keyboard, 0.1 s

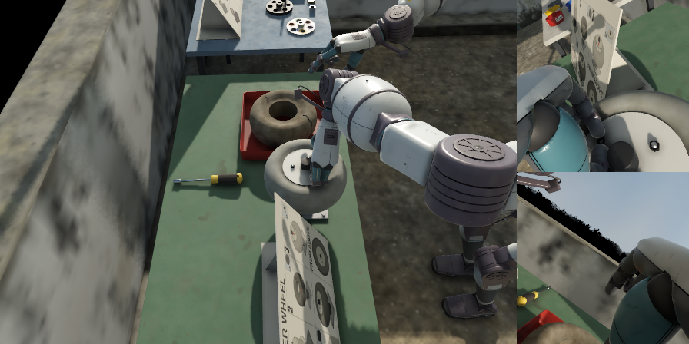R 174 785 969, -55 82 -13, -80 -57 -18, 58, tips 21 4 153, 21 111 154, 8 55 93. L 115 870 647, -15 99 2, 4 -1 100, 1, tips 23 -43 133, 27 -74 135, 8 -55 91. Base. Camera 1043, -4 80 60, 100 4 0

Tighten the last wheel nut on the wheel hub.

-
